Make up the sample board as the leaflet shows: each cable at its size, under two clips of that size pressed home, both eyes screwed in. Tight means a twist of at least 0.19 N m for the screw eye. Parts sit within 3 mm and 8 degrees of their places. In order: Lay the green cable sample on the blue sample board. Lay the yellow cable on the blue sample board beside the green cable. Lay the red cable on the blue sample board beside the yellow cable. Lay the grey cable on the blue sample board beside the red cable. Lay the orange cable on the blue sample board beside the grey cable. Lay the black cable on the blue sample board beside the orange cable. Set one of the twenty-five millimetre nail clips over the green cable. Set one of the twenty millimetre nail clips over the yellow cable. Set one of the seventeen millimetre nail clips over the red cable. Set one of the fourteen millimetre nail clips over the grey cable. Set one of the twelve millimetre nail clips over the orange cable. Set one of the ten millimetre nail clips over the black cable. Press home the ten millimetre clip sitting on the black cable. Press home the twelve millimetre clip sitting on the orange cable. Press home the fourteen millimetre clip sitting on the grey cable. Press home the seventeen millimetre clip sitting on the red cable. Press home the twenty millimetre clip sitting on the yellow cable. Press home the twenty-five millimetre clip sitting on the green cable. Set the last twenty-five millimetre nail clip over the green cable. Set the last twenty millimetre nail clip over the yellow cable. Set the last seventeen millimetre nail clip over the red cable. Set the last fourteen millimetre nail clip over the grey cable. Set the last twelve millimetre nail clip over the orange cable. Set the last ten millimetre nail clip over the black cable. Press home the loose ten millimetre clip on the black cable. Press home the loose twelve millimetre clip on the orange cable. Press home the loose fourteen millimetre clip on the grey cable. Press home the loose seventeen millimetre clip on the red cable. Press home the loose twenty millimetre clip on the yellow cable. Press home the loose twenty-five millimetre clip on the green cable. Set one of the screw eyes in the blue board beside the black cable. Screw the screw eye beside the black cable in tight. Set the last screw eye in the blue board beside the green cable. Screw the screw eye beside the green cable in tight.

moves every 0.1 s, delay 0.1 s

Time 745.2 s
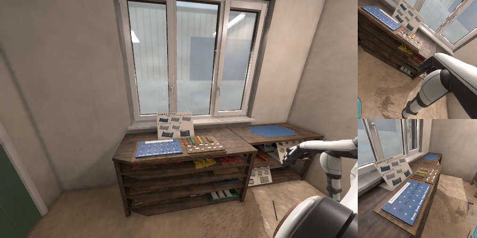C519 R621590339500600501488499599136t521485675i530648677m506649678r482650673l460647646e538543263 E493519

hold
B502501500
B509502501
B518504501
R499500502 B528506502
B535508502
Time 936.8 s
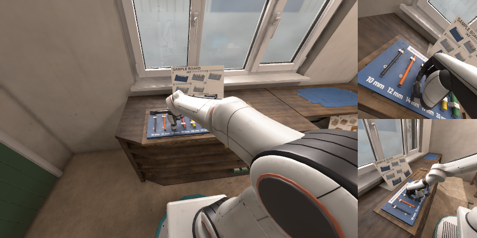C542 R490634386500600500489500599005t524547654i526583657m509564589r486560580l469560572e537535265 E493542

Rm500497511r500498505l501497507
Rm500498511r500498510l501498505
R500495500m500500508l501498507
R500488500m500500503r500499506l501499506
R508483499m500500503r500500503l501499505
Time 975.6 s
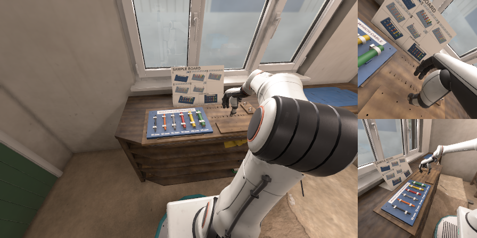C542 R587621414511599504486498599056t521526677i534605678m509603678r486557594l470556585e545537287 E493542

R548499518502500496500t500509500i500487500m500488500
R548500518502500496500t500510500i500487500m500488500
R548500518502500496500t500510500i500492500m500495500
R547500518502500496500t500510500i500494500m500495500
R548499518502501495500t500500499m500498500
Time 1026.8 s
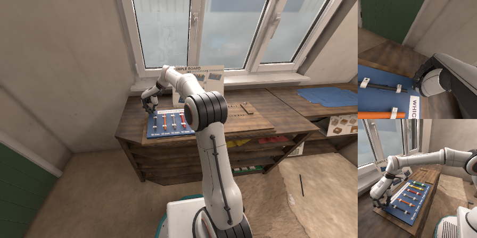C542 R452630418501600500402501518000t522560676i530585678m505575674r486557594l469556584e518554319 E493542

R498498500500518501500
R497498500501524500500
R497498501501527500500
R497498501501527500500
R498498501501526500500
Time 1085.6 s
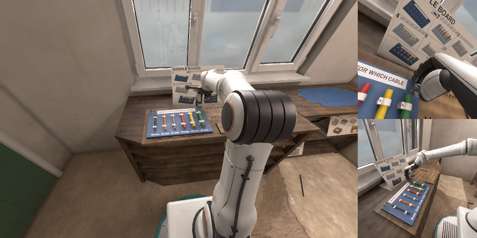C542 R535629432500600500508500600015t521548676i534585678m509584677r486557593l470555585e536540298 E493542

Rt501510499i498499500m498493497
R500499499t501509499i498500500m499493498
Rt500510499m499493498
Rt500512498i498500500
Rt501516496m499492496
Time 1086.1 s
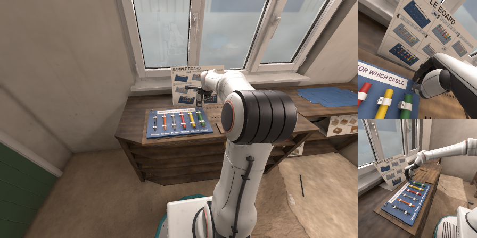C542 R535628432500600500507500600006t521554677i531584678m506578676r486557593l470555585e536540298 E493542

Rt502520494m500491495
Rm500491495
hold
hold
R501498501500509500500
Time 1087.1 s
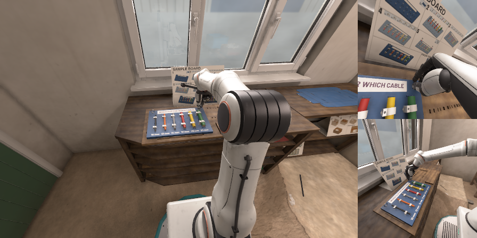C542 R535629432499600500540500592000t521562676i530584678m505576675r486557593l470555585e533541300 E493542

R503498502500532498500
R504498502500536498500
R504498502500537498500
R504498501500535499500
R503498501499527499500
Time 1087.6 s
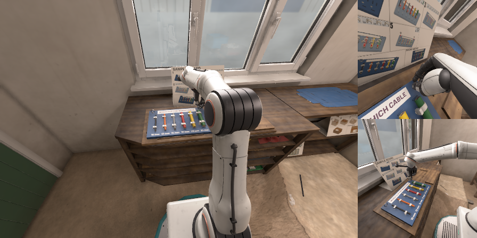C542 R536629433499600501586500551000t521561676i530584678m505576675r486557593l470555585e528547312 E493542

R503498500499519499500
R502498500499510499500
hold
R502498499
hold
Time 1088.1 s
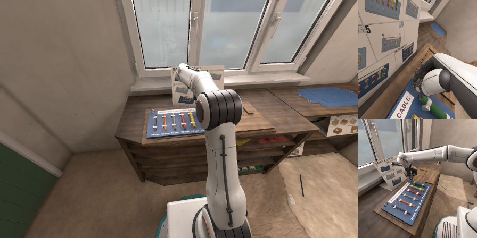C542 R536629433500600500596500529000t521562676i530584678m505576675r486557593l470555585e526551318 E493542

Rt499493500m500505500
Rt500496499
Rt501496499m501505500
Rt500492500m500505500
Rt499495501m500505500
Rt498495501m499504501
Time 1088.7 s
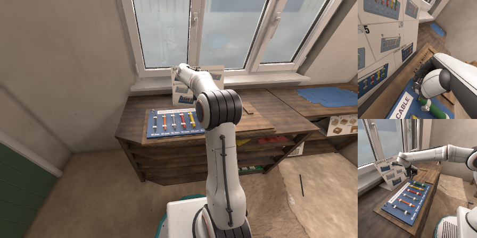C542 R536629433500600500596500529008t521554675i530584678m505583675r486557593l470555585e526551318 E493542

Rt498497501m500502502
Rt498496500
Rm501500502
hold
Rt500499500
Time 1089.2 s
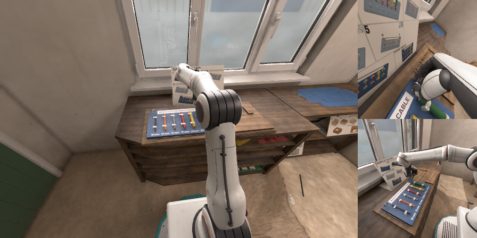C542 R536629433500600500596500529016t519548676i530584678m506586678r486557593l470555585e526551318 E493542

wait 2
R500495500t502496501i504505500m503503500
R500491500500499500500
R499486499500494500500
R499485499500488500500t501499500i501501500
R499489498500476500500
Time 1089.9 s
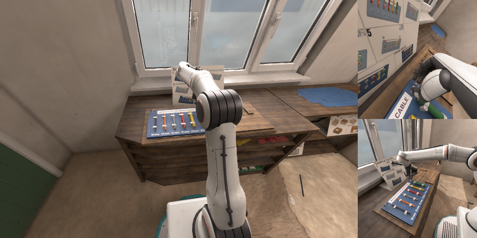C542 R536625433500600500594500535023t521545677i534589678m509589678r486557593l470555585e527549315 E493542

R499496498500466500500
R499497497501461501500
R499498497501461502500
R500498497501465501500
R501499497501471501500
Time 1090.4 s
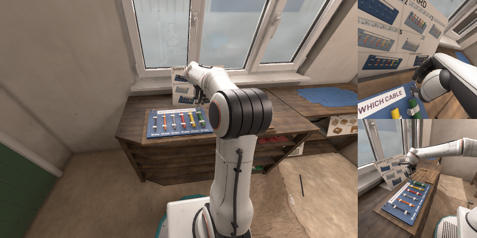C542 R535623432501600499552501585023t521544677i534589678m509589678r486557593l470555585e533541300 E493542

R500499497501475502500
R501499497501478502500
R501499498501480501500
R501499498501481501500
R501499497501482502500
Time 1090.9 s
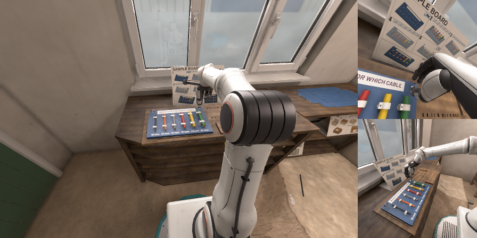C542 R535623432501600499510501599023t521544677i534589678m509589678r486557593l470555585e536540297 E493542

R501499497500482502500
R500499498500482501500
R500499499500482501500
R501500498500480502500
R502500498500479502500
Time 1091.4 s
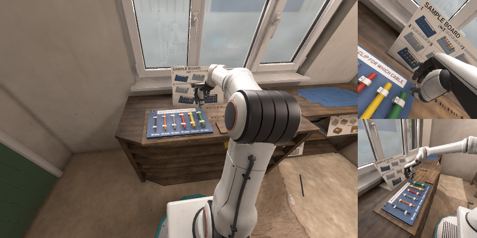C542 R535623431501600500475500597023t521544677i534589678m509589678r486557593l470555585e539541299 E493542

R501499498500478501500
R501500497499476501500
R501499497499474501500
R501499498499472502500
R502500498499470502500
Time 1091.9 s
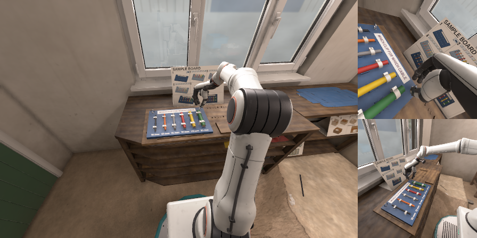C542 R535622430501600501434500575023t521544677i534589678m509589678r486557593l470555585e543545309 E493542

R503501498499468501500
R502501498499467501500
R502502498498468501500
R502507499498477501500
R501512499498488501500
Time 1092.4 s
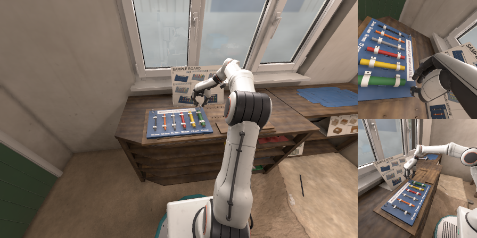C542 R536623430501600502403500525023t521544677i534589678m509589678r486557593l470555585e548557325 E493542

R500513499
R500511499
hold
R500501499
hold
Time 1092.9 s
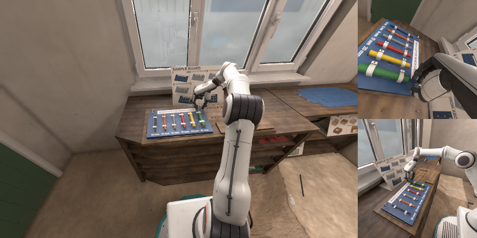C542 R536629429500600500402500519023t521544677i534589678m509589678r486557593l470555585e549559327 E493542

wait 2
R501499499t500503500i500497500m500498500
R502499498i500499500m500499500
R502499499t501510498i499496499m500496499r500500498l500500498
Rt500501500i500499500m500499500r500500501l501500500
R500499499t501507498i500496499m500496499r500500499l500500499
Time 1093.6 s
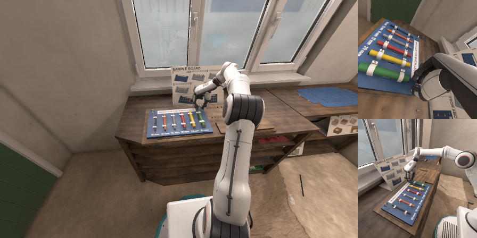C542 R537629429500600500402500519013t522551676i533585677m509586677r486557592l470556584e549559328 E493542

Rt499497501i501500501m500499501r500500501l500500501
Rt500503499i500499499m500498499
Rt500508498i499497499m500496499r500501497l500501497
Rt500498500i500500501m500500501r500500501l501500500
Rt500495501i500501501m500501501
R499499499t500493502l500500502
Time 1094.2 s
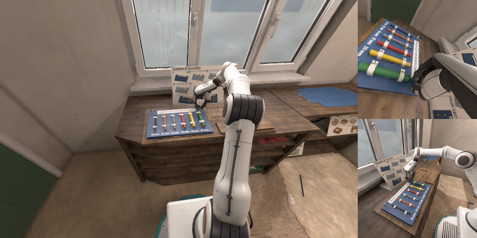C542 R537629429500600500402500519012t522551676i533584678m509584678r486557593l470556584e549559327 E493542

Rt500497501l500500501
hold
Rt500501500
Rt501511499i498500500m498492497
hold
Rt501512498i498500500m498492497
Rt501513497i498500500m499492497
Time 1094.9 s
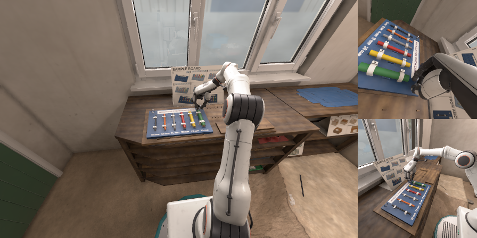C542 R537629429500600500402500519007t522554677i532585678m507580676r486557594l470556585e549559327 E493542

Rt502518495
Rt502519494m499491496
R499499499500500500500t502520493m500491495
Rt502519493m500491495
Rt501517493m501491495
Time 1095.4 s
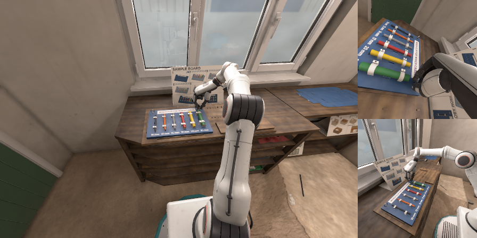C542 R537629429500600500402500518000t522561675i530585678m505577675r486557594l470556585e549559327 E493542

hold
hold
R498498500500509500500
R497498500500519500500
R496498500501526500500t499499500m501493498
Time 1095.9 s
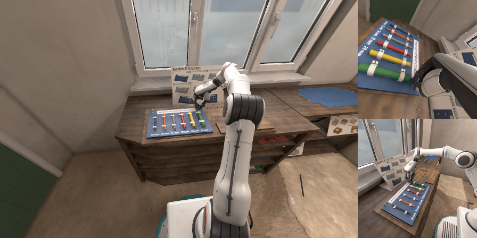C542 R537629429500600499404500527000t522563675i530585678m505577675r486557594l470556585e548556324 E493542

R496498500501531500500t498497500
R497498500501533499500
R498499500501533499500t499503499m501492496
R499499500502531499500t501509497m501491495
R500499501502528499500t503514496
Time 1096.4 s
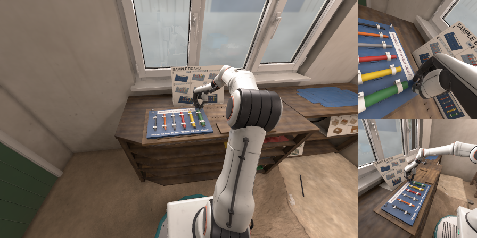C542 R535629430500600498434501575005t519554676i530585678m507576676r486557594l470556585e543545308 E493542

R501499501502526499500
R501499501502523499500
R500499501501521499500
R501499501501520499500
R501499500501520498500
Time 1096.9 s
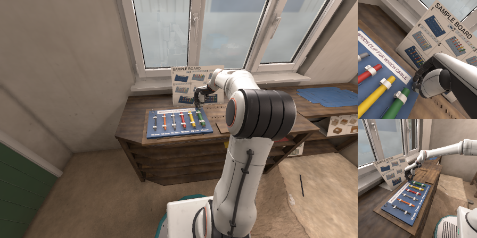C542 R535629431499600499474500597001t521558676i530585678m507576675r486557594l470556585e539541300 E493542

R501499500500519498500
R500499500500518499500
R501499501501518499500
R501498501501518499500
R501498500500519499500
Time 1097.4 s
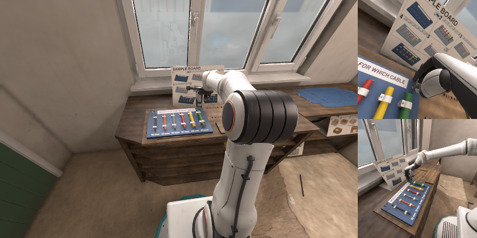C542 R535629431500600500509500600001t521558676i530585678m507576675r486557594l470556585e536540297 E493542

R501499500500521500500
R501499501500522499500
R502498501500525499500
R502498501500530499500
R502498501500535499500
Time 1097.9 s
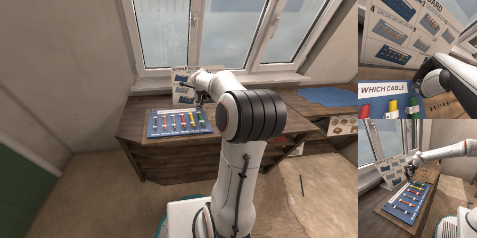C542 R535629432499600500551500586001t521558676i530585678m507576675r486557594l470556585e532541301 E493542

R503498501500538499500
R503498501499540499500
R503498500499537499500
R502499500499528499500
R502498499499519499500
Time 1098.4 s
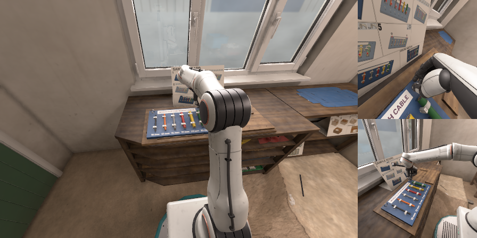C542 R536629433499600502594500534001t521558676i530585678m507576675r486557594l470556585e526550317 E493542

R501498498499510499500
hold
hold
Rt499491500m500505500
Rt500493499
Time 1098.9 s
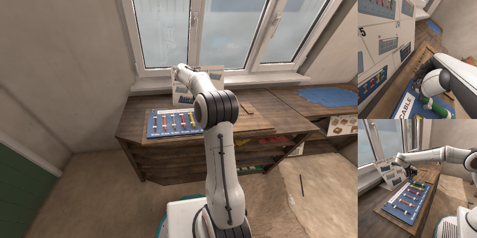C542 R536629433501600501598499521001t521558676i530585678m507576676r486557594l470556585e525552319 E493542

Rt501494499m501505500
Rt499490500m502505499
Rt498494501m500506500
Rm498504501
Rt499501501m498501502
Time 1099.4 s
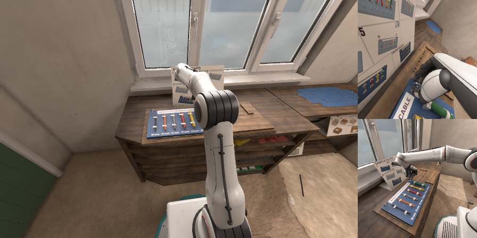C542 R536629433501600501598499521018t520546676i530585678m508585675r486557594l470556585e525552320 E493542

Rm498500502
hold
hold
hold
R500495499
R500491499500498501500
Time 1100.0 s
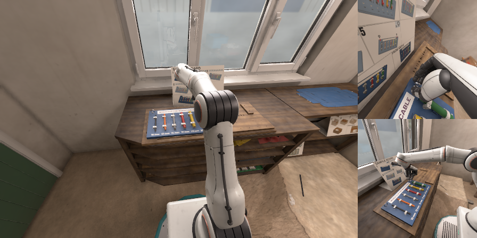C542 R536628433501600500598499522017t520547676i530585678m506586677r486557594l470556585e525552320 E493542

R500487499500494500500
R501486499500488500500
R499490499499476500500
R499494498500464500500
R498497497500459501500
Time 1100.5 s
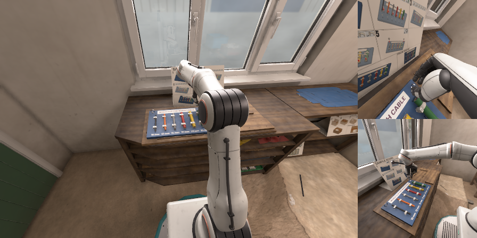C542 R536623433501600499583500555017t520547676i530585678m506586677r486557594l470556585e528546310 E493542

R499498496501458501500
R499499497501462501500
R500499497501468502500
R500499497501472502500
R501498497501476502500
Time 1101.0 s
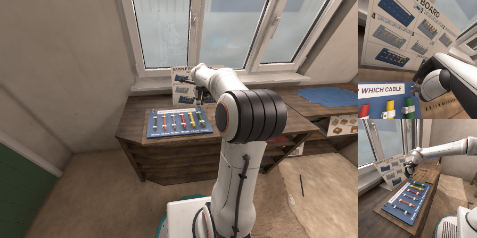C542 R535623432501600499529501596017t520547676i530585678m506586677r486557594l470556585e534540298 E493542

R501498498501479501500
R501499498501480501500
R500499498501481502500
R501499498501482502500
R501499498500481501500
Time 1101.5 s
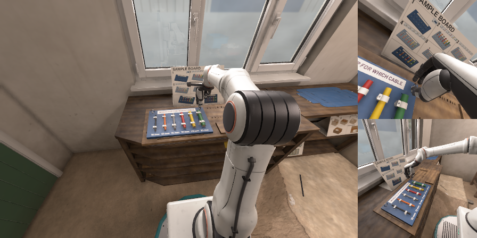C542 R535623431501600500491500600017t520547676i530585678m506586677r486557594l470556585e537540297 E493542

R501500498500480501500
R501500498500479502500
R501500497500478502500
R501499497500475501500
R501499498499473501500
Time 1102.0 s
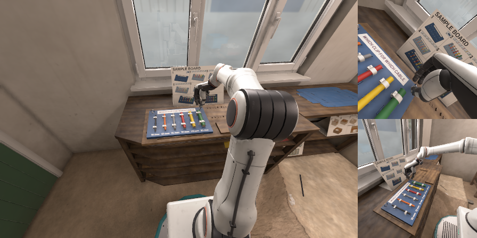C542 R535623430501600501451500587017t520547676i530585678m506586677r486557594l470556585e541542302 E493542

R502499498499471501500
R502500498499469502500
R503500497499466502500
R503500498498465501500
R503501498498464501500
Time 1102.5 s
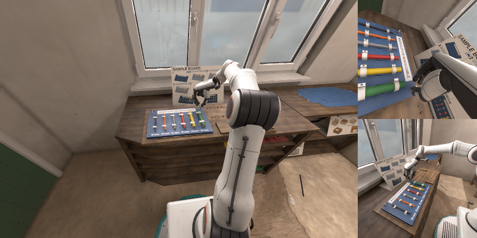C542 R536623430501600502410500543017t520547676i530585678m506586677r486557594l470556585e546551318 E493542

R503503499498466501500
R502508499498476501500
R500512499498488501500
R499513498498496500500
R500510498498499500500
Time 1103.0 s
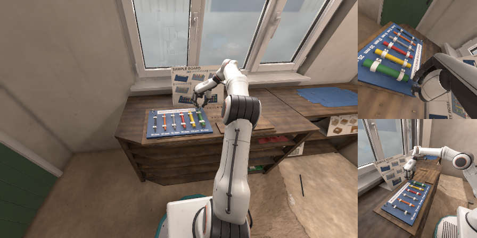C542 R537627429500600501400500506017t520547676i530585678m506586677r486557594l470556585e549563330 E493542

R500505499
hold
hold
Rt501508500m500495500
Rt501510499m500493498
Rt501511499m500493498
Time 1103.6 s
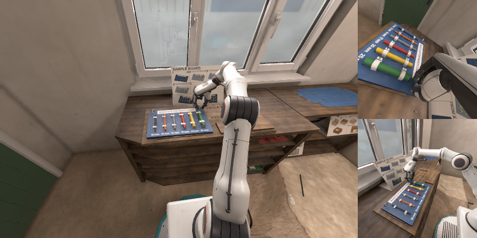C542 R537629429500600500400500506012t520551676i530585678m506584677r486557594l470556585e549563331 E493542

Rt502513497m500492497
Rt502514497m500492497
Rt503516496m501491496
Rt503518494
Rt503519494m501491495
